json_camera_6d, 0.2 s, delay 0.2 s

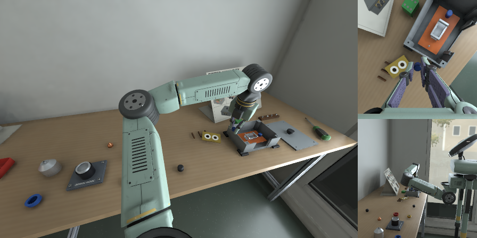R 254 37 573, 8 66 75, 71 49 -51, 16. Base. Head -16 37. Camera 490, 0 -79 -61
{"arm": {"position": [0.254, 0.037, 0.573], "rotation": [0.700, -0.569, 0.430, 0.709, 0.488, -0.508], "gripper": 0.016}, "base": [0.000, 0.000, 0.000], "head": [-0.272, 0.652]}

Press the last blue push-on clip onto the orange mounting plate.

{"arm": {"position": [0.316, 0.056, 0.609], "rotation": [0.708, -0.448, 0.546, 0.706, 0.439, -0.555], "gripper": 0.000}, "base": [0.000, 0.000, 0.000], "head": [-0.271, 0.652]}
